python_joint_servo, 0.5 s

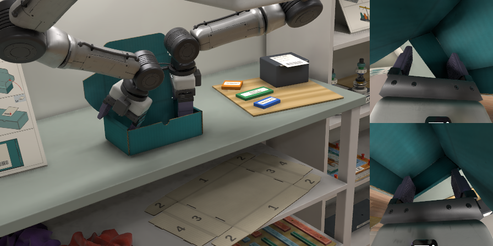R joints 42 23 -86 97 32 -83 13, 415 -65 71, 20 -9 -98, 89 -41 22, 79. L joints 54 25 -109 100 21 -85 39, 426 127 65, 46 29 -84, -70 -46 -54, 75. Torso joints 566. Base. Camera -766 697 603, 77 -50 -39, -56 -83 -5
right.servo_j([0.738, 0.402, -1.500, 1.694, 0.557, -1.456, 0.221])
right.gripper.move(0.079)
left.servo_j([0.948, 0.443, -1.907, 1.743, 0.360, -1.489, 0.689])
left.gripper.move(0.075)
torso.move(0.566)
base.move(0.000, 0.000, 0.000)

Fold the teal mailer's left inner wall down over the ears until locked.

right.servo_j([0.730, 0.400, -1.496, 1.676, 0.580, -1.443, 0.210])
right.gripper.move(0.078)
left.servo_j([0.979, 0.484, -1.963, 1.775, 0.343, -1.348, 0.533])
left.gripper.move(0.074)
